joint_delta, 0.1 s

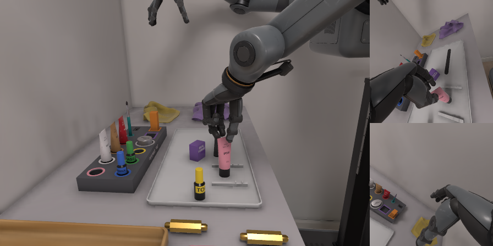R joints 81 53 -47 91 -116 91 -130, 603 -69 1176, 0 0 -100, 100 0 0, 96, tips 17 -13 122, 29 106 123, 6 107 125, -18 107 121. L joints 53 107 -85 137 89 -19 -14, 419 272 895, 0 -1 -100, -62 79 0, 18, tips 17 -30 124, 25 -65 125, 6 -64 125, -13 -40 67. Torso joints 673. Camera 428 842 1108, 14 -94 -31, -99 -13 -4

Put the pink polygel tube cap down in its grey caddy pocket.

R500501500501500500500500 L475473487481440525531491t500495500i500505500m500506500r500500499
